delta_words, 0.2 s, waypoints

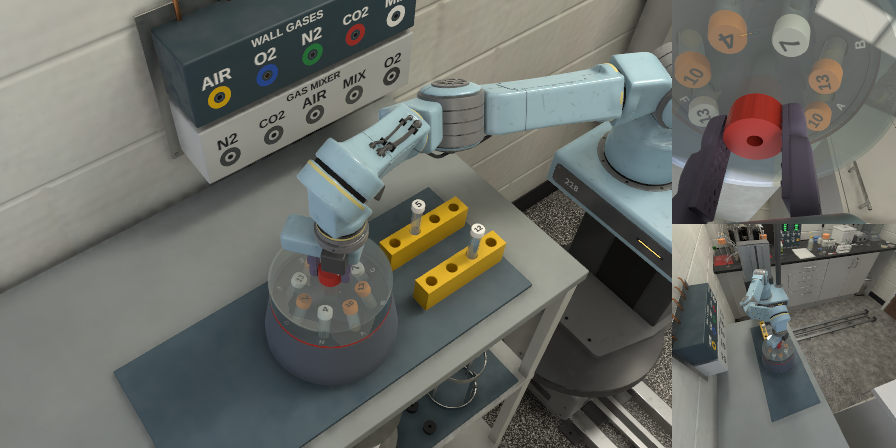R 3 804 538, 1 100 0, 96 -1 -27, 33. Base. Camera 966, -1 79 61, 100 1 0

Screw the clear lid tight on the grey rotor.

R tipaway 0 close 33 B500500500
